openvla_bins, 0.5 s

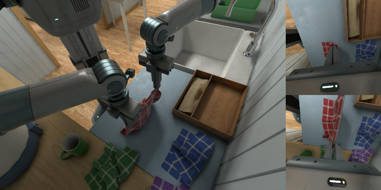R -53 107 555, 11 58 81, 83 40 -39, 9. L 64 -43 645, 11 58 81, 83 40 -40, 2. Base. Camera 669, -11 -58 -81

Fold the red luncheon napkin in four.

162 148 147 128 128 128 13 161 147 145 128 128 128 9 128 128 128
